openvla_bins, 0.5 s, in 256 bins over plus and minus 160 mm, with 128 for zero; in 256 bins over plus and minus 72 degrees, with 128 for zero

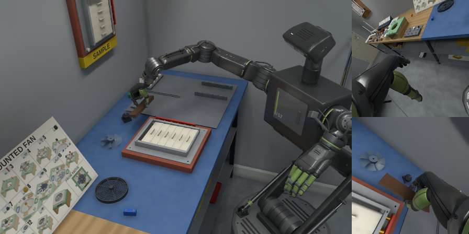R -165 -59 1570, 16 84 52, -91 -8 41, 19, tips 15 22 124, 14 69 125, 7 44 66, -10 41 59, -21 38 54. L 389 199 1009, 4 83 56, 89 -28 36, 96, tips 15 12 123, 21 -106 124, 4 -106 125, -13 -107 122, -28 -104 102. Base. Camera 1744, -3 -83 -56

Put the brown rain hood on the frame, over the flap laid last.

147 173 60 128 125 126 11 128 128 128 128 128 128 128 128 128 128 128 128 128 128 128 128 128 128 128 128 128 255 128 128 128 128 128 128 128 128 128 128 128 128 128 128 128 128 128 128
